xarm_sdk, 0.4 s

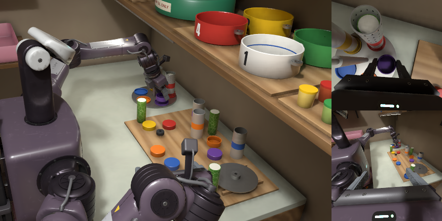R 255 -321 327, 21 91 -36, 98 -22 0, 110. L 631 473 47, 42 7 -91, 18 -98 0, 54. Base. Camera -40 -868 827, 40 77 -50, 90 -43 5
right.set_servo_cartesian([254.6, -320.5, 327.1, 179.5, -68.8, 77.7])
right.set_gripper_position(850)
left.set_servo_cartesian([630.6, 472.9, 47.4, 179.9, -25.1, 10.4])
left.set_gripper_position(415)
base.move(0.0, 0.0, 0.0)

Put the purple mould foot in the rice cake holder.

right.set_servo_cartesian([254.3, -320.4, 327.2, 179.5, -68.9, 77.7])
left.set_servo_cartesian([630.3, 472.7, 43.8, 179.9, -25.1, 10.2])
left.set_gripper_position(340)
base.move(0.0, -0.1, 0.0)
